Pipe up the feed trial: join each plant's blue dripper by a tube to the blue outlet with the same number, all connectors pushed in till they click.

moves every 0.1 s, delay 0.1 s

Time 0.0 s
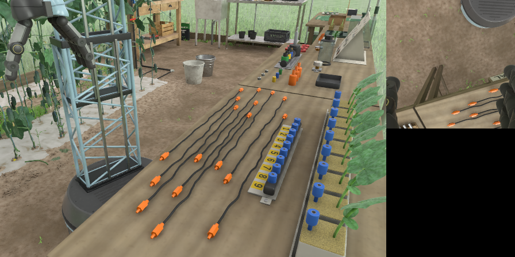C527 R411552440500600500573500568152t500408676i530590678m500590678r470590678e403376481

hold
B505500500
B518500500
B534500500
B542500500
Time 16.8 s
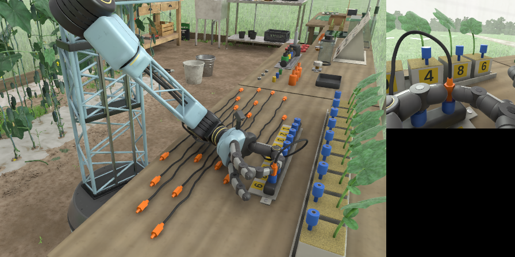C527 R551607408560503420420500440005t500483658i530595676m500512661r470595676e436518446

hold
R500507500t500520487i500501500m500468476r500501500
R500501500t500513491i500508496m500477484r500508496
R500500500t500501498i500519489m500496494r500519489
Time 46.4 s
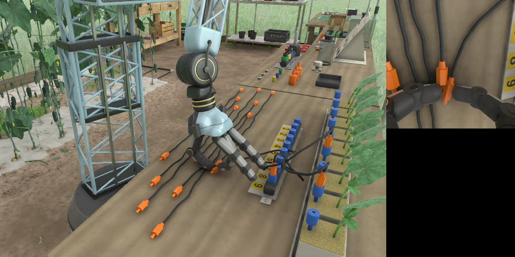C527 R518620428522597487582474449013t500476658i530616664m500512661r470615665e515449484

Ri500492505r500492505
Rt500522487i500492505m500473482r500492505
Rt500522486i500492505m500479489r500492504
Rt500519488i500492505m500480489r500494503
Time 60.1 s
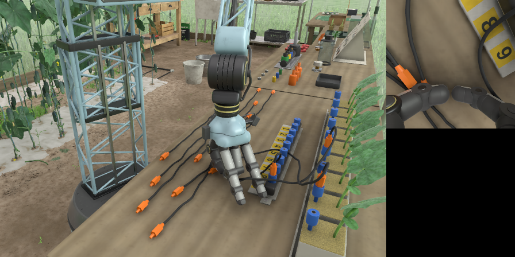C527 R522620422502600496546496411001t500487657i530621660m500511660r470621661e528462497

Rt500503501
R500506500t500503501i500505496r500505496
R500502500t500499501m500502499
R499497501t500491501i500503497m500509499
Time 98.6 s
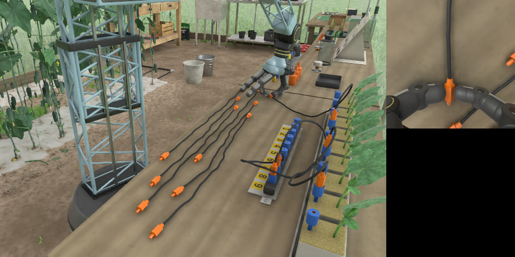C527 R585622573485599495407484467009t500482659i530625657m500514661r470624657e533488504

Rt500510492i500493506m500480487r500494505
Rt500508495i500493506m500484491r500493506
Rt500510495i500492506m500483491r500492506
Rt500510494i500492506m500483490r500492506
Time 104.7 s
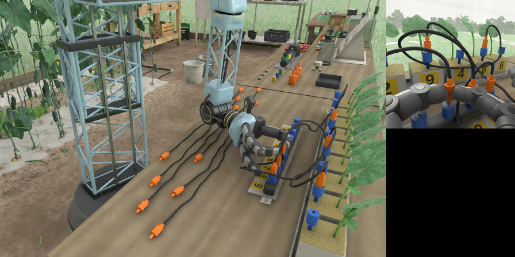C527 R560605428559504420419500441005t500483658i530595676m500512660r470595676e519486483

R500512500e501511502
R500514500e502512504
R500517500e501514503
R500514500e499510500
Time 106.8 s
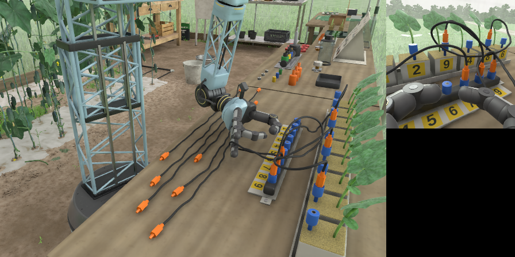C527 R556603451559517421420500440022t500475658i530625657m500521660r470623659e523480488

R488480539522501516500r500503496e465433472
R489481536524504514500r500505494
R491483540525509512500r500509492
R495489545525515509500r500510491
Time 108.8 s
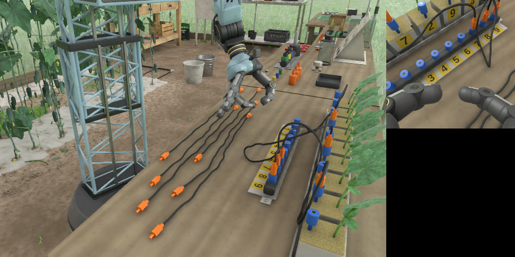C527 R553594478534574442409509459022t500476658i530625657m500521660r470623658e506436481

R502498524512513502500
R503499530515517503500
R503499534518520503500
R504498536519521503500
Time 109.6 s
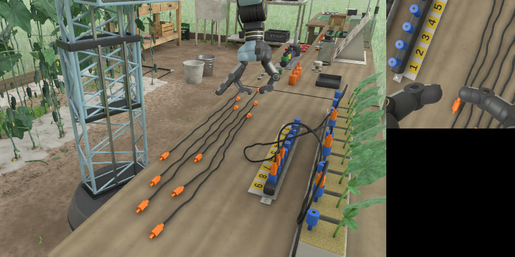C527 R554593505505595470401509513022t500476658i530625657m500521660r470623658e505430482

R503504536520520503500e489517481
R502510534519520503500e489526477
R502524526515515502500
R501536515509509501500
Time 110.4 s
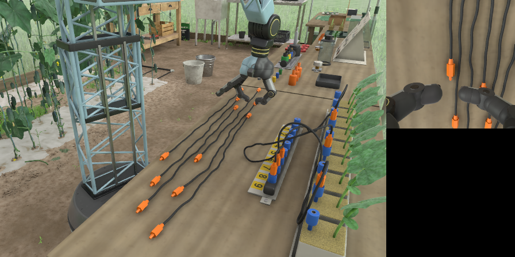C527 R555610523495600502412495547022t500476658i530625657m500521660r470623658e504450473

hold
R500500500
R500501500
R498505498
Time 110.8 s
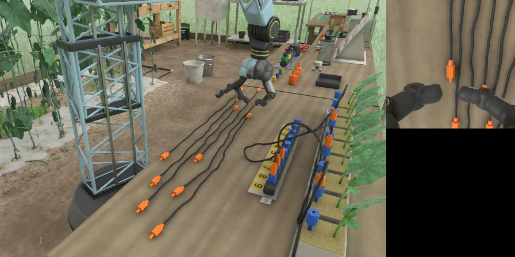C527 R555610522495600502412495547022t500476658i530625657m500521660r470623658e504451473

R496509496500499500500
R495514494500498500500
R495517493
R496517495500499500500
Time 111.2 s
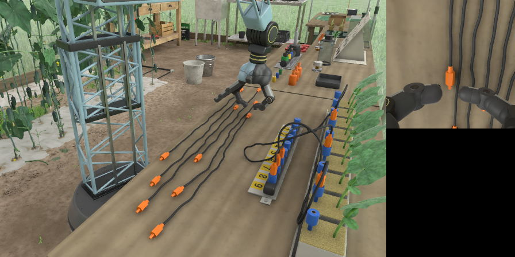C527 R554615521495600502411495545022t500476658i530625657m500521660r470623658e504454472

R497514497
R499511499
R500508500
R500506500
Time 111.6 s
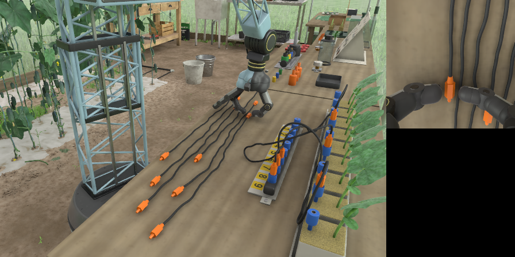C527 R553620519495600502411495545022t500476658i530625657m500521660r470623658e505458471

R500504500
R500503500
hold
hold
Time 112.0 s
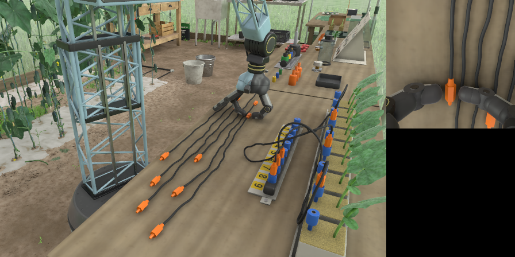C527 R553622519495600502411495545022t500476658i530625657m500521660r470623658e506460472

Rt500501500m500499500r500501499
Rt500505500m500495500
hold
Rt500504500m500495500r500502498
Rt500503500m500495500
Rt500503500m500495500
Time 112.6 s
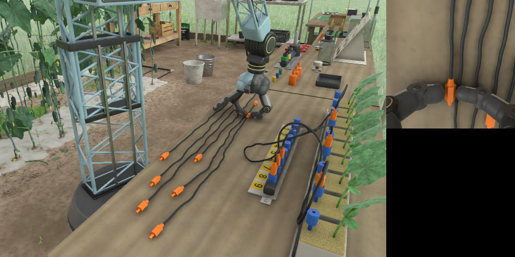C527 R553622519495600502411495545013t500480658i530625657m500517660r470622659e506460472

Rt500504500m500495500
Rt500501500m500499500
Rt500503498i500498502m500494497r500502498
Ri500497503r500500499
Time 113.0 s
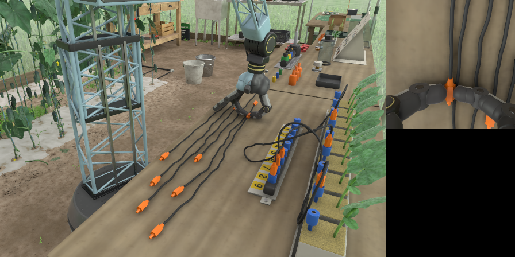C527 R553622519495600502411495545008t500482658i530625657m500514661r470622660e506460472

hold
Rr500501499
Ri500498501
Rr500503497
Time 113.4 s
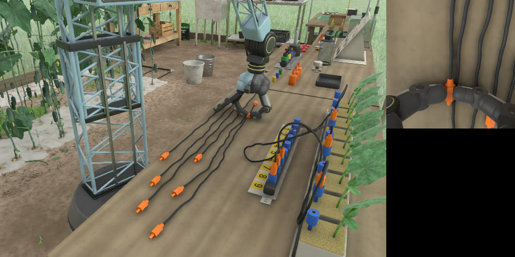C527 R553622519495600502411495545006t500483658i530622660m500513660r470617663e506460472

hold
Ri500498502
R500499500
R500498500
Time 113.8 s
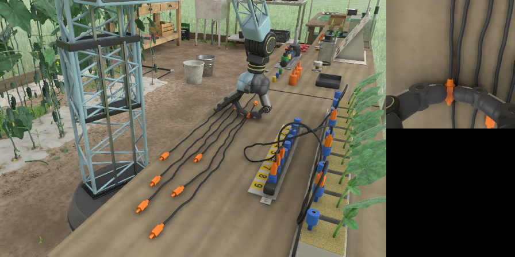C527 R553622519495600502411495545006t500483658i530620661m500513660r470615665e506460472

R500496500
R500494500
R500490500t500504498m500493497r500505496
R500486500
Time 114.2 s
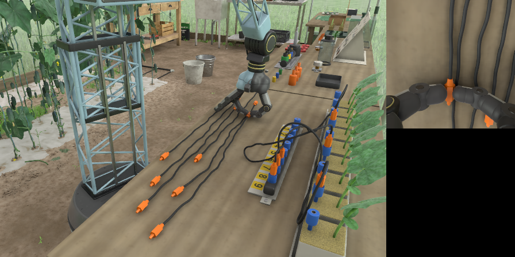C527 R553620519495600502411495545006t500483658i530618663m500513660r470615665e505459472

R500479500t500505498i500499500m500491496r500504497
R500472500
R500462499499499500500t500506497i500497502m500490495r500501499
R501453495498498500500t500507497i500497503m500489494
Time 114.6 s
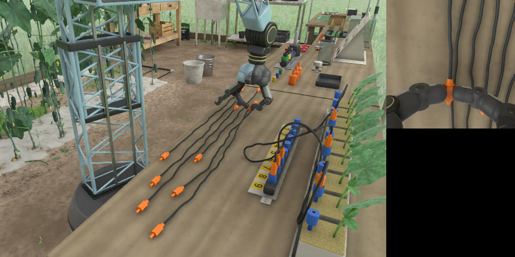C527 R553612519495600502411495545006t500483658i530617663m500512660r470618663e503452471

R502448487493495499500e488455509
R503451476486492499500t500508496i500497502m500487493r500498501e495451519
R505467468480489499500i500502499m500486492r500497502e508460528
R506485463477487498500t500509495i500502498r500495503e518475531
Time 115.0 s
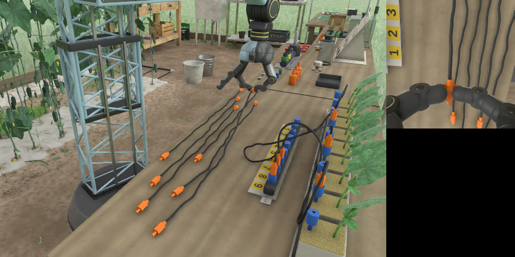C527 R554592514497600491408501538005t500483658i530614666m500512660r470617663e499433475

R506496459475486498500i500499501m500485491r500494504e523488529
R506498457474486497500
R506499458474486497500t500510494i500497502m500484490r500496503
R506500458474486497500i500500499m500483490
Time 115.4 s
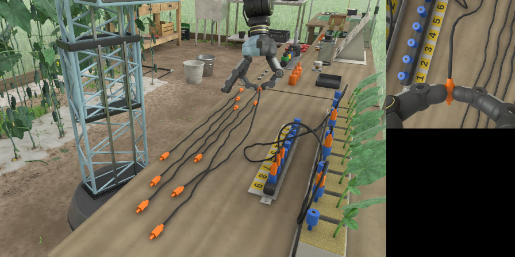C527 R557588496505591459403514518005t500483658i530614666m500512660r470611667e506426486

R505500458474486497500t500511494i500501499m500482489r500498501
R505500457474486497500i500497502r500498501
R505500457473486497500t500512493i500494504m500481488r500498501
R505501457473486497500
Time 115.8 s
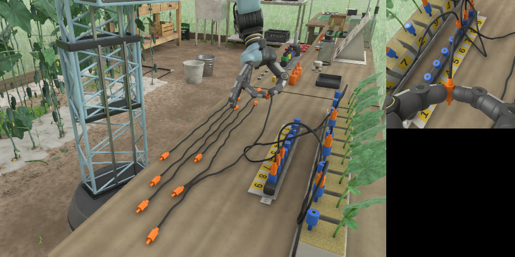C527 R559586478520571433402519492005t500483658i530613666m500512660r470608669e514431492

R505501457474486497500m500480487r500498501
R504501456474486497500t500513492i500497501m500479486
R504502456474485496500i500497501m500478486r500498501
R505503456474485496500
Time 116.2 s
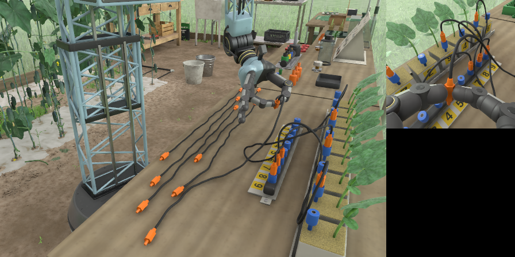C527 R562585460537543418407515466005t500483658i530606670m500512660r470606670e521443495

R505509457474486497500t500514491i500499501m500477484r500498502
R504517460476487497500
R502527473483490498500t500515491i500498502m500476484r500497502
R500532486491495499500t500515490i500497502m500475483
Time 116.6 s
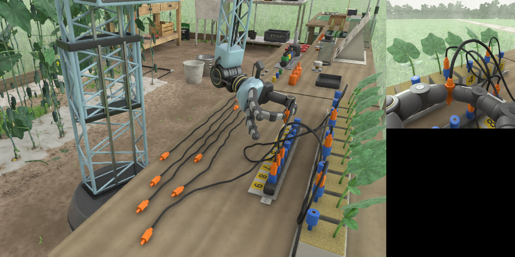C527 R565588442555512418417504445005t500483658i530604671m500512660r470605672e527464494

R500530496496498499500
R499524499t500516490i500498501m500474482r500498501
R499515500
Rt500518489i500498501m500472481r500497501
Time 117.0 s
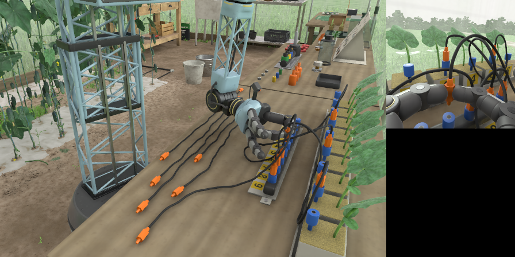C527 R565599439559504420420500441005t500484658i530602673m500512661r470602673e527481493

Ri500497501m500472480
Rt500519488m500471479r500498501
Ri500498501m500470478r500498501
Rt500520487i500498501m500469477
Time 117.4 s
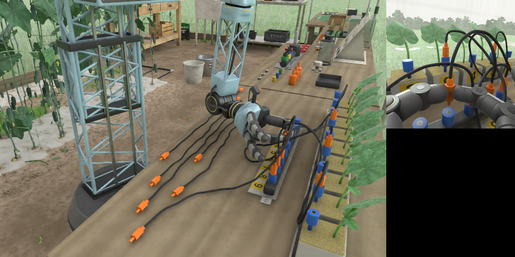C527 R565601439559504420420500441005t500484658i530599674m500512661r470599674e527482493

hold
Rt500521486i500498501m500468476r500498501
R500502500
R500504500
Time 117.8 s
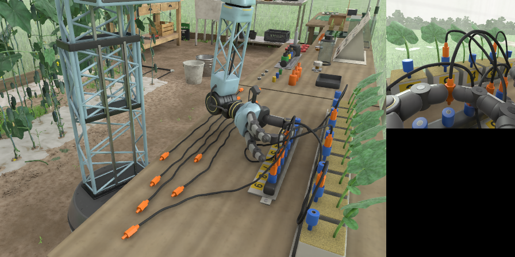C527 R565601439559504420420500441004t500484658i530597675m500512661r470597675e527482493

R500506500i500498501m500467475r500498501
R500506500
R500506500
R500506500
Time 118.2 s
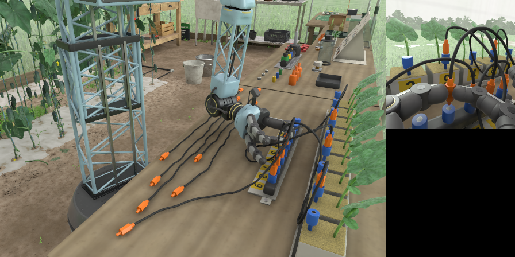C527 R565603439559504420420500441004t500484658i530595676m500512661r470595676e527484493

R500507500
R499508500
R500509500e502510504
R500512499
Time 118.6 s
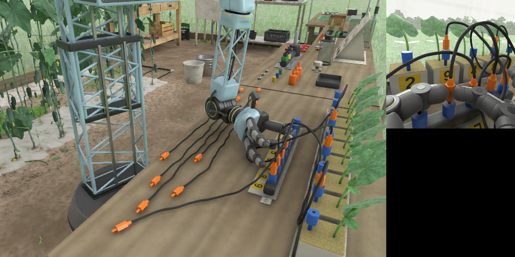C527 R565605439559504420420500440004t500484658i530595676m500512661r470595676e527487493

R500514500
R500516499
R500515499
hold
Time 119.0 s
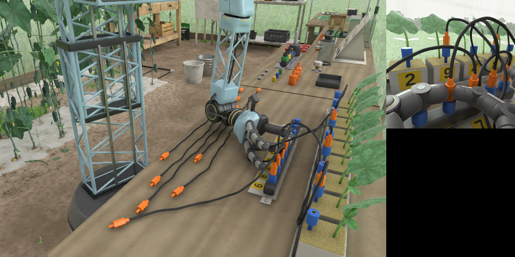C527 R565607439560503420420500440004t500484658i530595676m500512661r470595676e527490494

hold
R500513499
hold
hold
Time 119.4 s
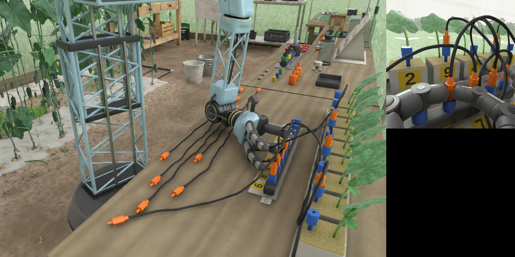C527 R565608439560503420420500440004t500485658i530595676m500512661r470595676e527490494

hold
hold
hold
hold
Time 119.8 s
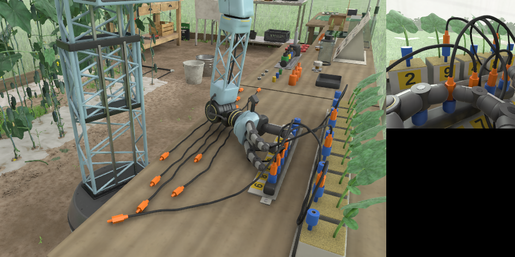C527 R565608439560503420420500440004t500485658i530595676m500512661r470595676e527490494

hold
hold
R500507499
R500501500t500516489i500504498m500472480r500504498
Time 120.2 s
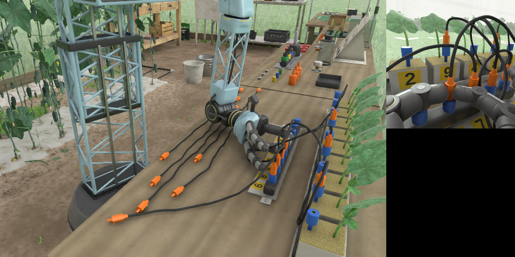C527 R565608439560503420420500440004t500485658i530595676m500512661r470595676e527490494

R500500500t500504496i500517491m500489491r500516491
Rt500492501i500517491m500507498r500517491
Rt500490500i500519488m500512499r500521487
R499500502t500489500i500513490m500513500r500515488
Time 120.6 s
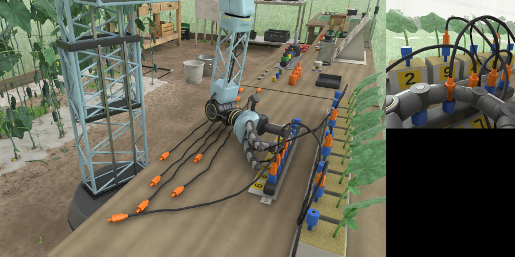C527 R565607439559504420420500441007t500483658i530609669m500513660r470608670e527489494

R492497511501500501500t500491500i500509493m500511501r500511491
R483493522502500502500t500493500i500505496m500507500
R475489534509500506500t500498500i500505496m500504500
R470488541516500511500t500501500i500504496m500499500
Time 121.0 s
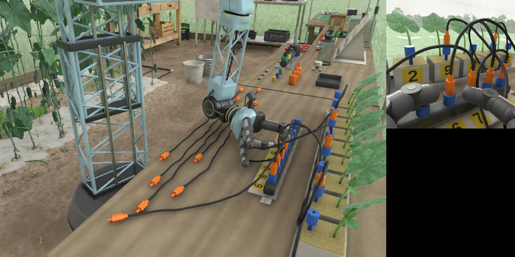C527 R562606443559507420420500440031t500472658i530620661m500527660r470624658e528487494

R471485539519501514500t500503500m500496500e486437485
R474483533520501515500i500503497e467435467
R480480522520500515500i500505496e452434458
R483477511520498516500e444430460
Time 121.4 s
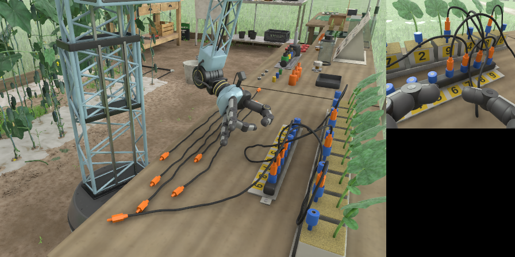C527 R550601459555536424419499441028t500473657i530621661m500525660r470624657e522464488

R483477500518497517500i500503497e441432467
R472482480512493519500e447439478
R458491461507489522500
R451496451505486523500
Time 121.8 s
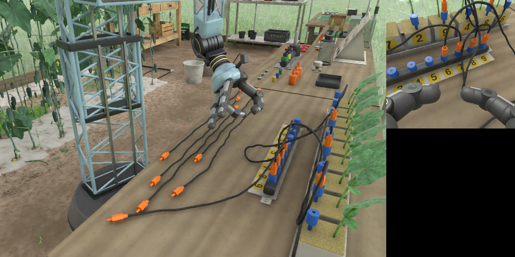C527 R541594460545564437422494438027t500474658i530625657m500524660r470624657e501438475

R450498450504485522500
R450498450504485521500
R451499450504484520500
R451499451505483519500
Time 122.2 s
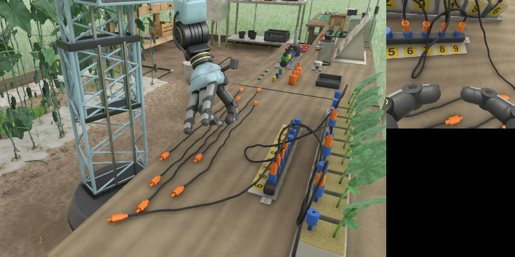C527 R521593440535579449442475422027t500474658i530625657m500524660r470624657e487423472

R451499451505482518500
R451498451506481517500
R452498451507481516500
R455499454507482514500
